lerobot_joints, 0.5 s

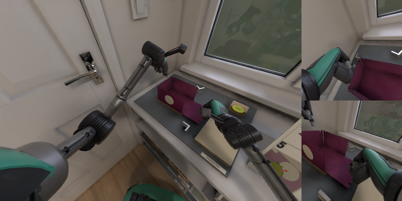R joints 17 31 -27 128 -1 -61 65, 531 -99 56, 40 38 -84, 91 -25 32, 0, tips 21 44 80, 18 48 124, 6 44 74, -10 40 66, -22 39 60. L joints 58 14 -28 95 14 -88 46, 663 100 148, 16 -20 -97, -97 -23 -11, 0, tips 21 -44 80, 17 -48 125, 6 -44 75, -10 -40 66, -22 -39 60. Torso joints 174. Base. Camera 177 25 458, 65 24 -72, 28 -96 -6
{"right_j1.pos": 17.2, "right_j2.pos": 30.7, "right_j3.pos": -27.0, "right_j4.pos": 127.9, "right_j5.pos": -0.6, "right_j6.pos": -61.0, "right_j7.pos": 64.9, "right_grip.pos": 0, "right_thumb_x.pos": 21.3, "right_thumb_y.pos": 43.8, "right_thumb_z.pos": 80.3, "right_index_x.pos": 17.6, "right_index_y.pos": 47.6, "right_index_z.pos": 124.5, "right_middle_x.pos": 6.0, "right_middle_y.pos": 43.6, "right_middle_z.pos": 74.5, "right_ring_x.pos": -9.9, "right_ring_y.pos": 40.1, "right_ring_z.pos": 66.5, "right_little_x.pos": -22.0, "right_little_y.pos": 38.8, "right_little_z.pos": 59.5, "left_j1.pos": 58.0, "left_j2.pos": 14.2, "left_j3.pos": -28.1, "left_j4.pos": 94.5, "left_j5.pos": 13.7, "left_j6.pos": -87.6, "left_j7.pos": 46.3, "left_grip.pos": 0, "left_thumb_x.pos": 21.4, "left_thumb_y.pos": -44.2, "left_thumb_z.pos": 80.1, "left_index_x.pos": 17.1, "left_index_y.pos": -48.1, "left_index_z.pos": 124.6, "left_middle_x.pos": 6.2, "left_middle_y.pos": -43.8, "left_middle_z.pos": 74.7, "left_ring_x.pos": -9.9, "left_ring_y.pos": -40.1, "left_ring_z.pos": 66.4, "left_little_x.pos": -21.9, "left_little_y.pos": -39.0, "left_little_z.pos": 59.6, "t1.pos": 174.0, "forward.pos": 0.0, "left.pos": 0.0, "turn_left.pos": 0.0}

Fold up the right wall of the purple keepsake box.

{"right_j1.pos": 16.6, "right_j2.pos": 20.8, "right_j3.pos": -27.8, "right_j4.pos": 129.8, "right_j5.pos": -16.4, "right_j6.pos": -80.5, "right_j7.pos": 73.6, "right_grip.pos": 0, "right_thumb_x.pos": 21.3, "right_thumb_y.pos": 43.7, "right_thumb_z.pos": 79.9, "right_index_x.pos": 17.7, "right_index_y.pos": 46.6, "right_index_z.pos": 124.1, "right_middle_x.pos": 6.4, "right_middle_y.pos": 43.8, "right_middle_z.pos": 74.2, "right_ring_x.pos": -10.2, "right_ring_y.pos": 40.5, "right_ring_z.pos": 66.3, "right_little_x.pos": -22.0, "right_little_y.pos": 38.8, "right_little_z.pos": 59.4, "left_j1.pos": 59.0, "left_j2.pos": 17.8, "left_j3.pos": -29.6, "left_j4.pos": 95.2, "left_j5.pos": 24.6, "left_j6.pos": -81.4, "left_j7.pos": 26.8, "left_grip.pos": 0, "left_thumb_x.pos": 21.4, "left_thumb_y.pos": -44.3, "left_thumb_z.pos": 80.1, "left_index_x.pos": 17.1, "left_index_y.pos": -48.2, "left_index_z.pos": 124.6, "left_middle_x.pos": 6.2, "left_middle_y.pos": -43.8, "left_middle_z.pos": 74.7, "left_ring_x.pos": -9.9, "left_ring_y.pos": -40.2, "left_ring_z.pos": 66.3, "left_little_x.pos": -21.9, "left_little_y.pos": -39.1, "left_little_z.pos": 59.6, "t1.pos": 174.0, "forward.pos": 0.0, "left.pos": 0.0, "turn_left.pos": 0.0}
